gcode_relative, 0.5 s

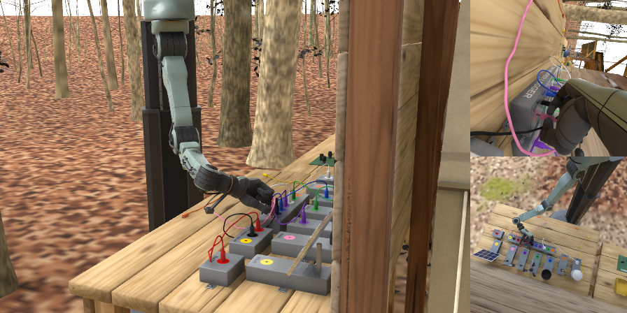R 605 284 73, 36 78 -52, -90 43 2, 0, tips 22 41 129, 24 67 132, 8 54 76, -14 52 67. Base. Camera 2149 -120 625, -96 17 -23, 18 98 -2

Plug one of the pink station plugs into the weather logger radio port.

G91 G1 X0.8 Y0.3 Z-6.3 A-6.5 B14.1 C-1.3 S0.0
M100 (thumb) 0.8 9.6 -5.5
M100 (index) 1.7 -9.4 -6.3
M100 (middle) 0.0 -0.1 0.1
M100 (ring) 0.0 0.1 -0.3
